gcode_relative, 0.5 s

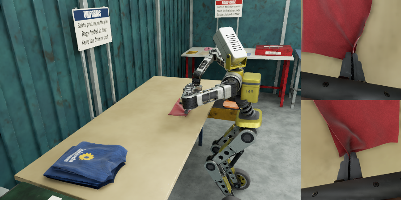R 380 -166 854, 18 1 -98, 98 1 18, 2. L 352 126 855, 18 -23 -96, -98 -1 -18, 2. Base. Camera -108 1711 1620, 40 -84 -37, -91 -41 -5

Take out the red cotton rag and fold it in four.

T1 G91 G1 X-1.7 Y-0.5 Z-9.4 A0.0 B0.0 C0.0 S0.3
T2 G91 G1 X-5.2 Y-0.5 Z-8.8 A3.0 B0.4 C0.4 S2.9
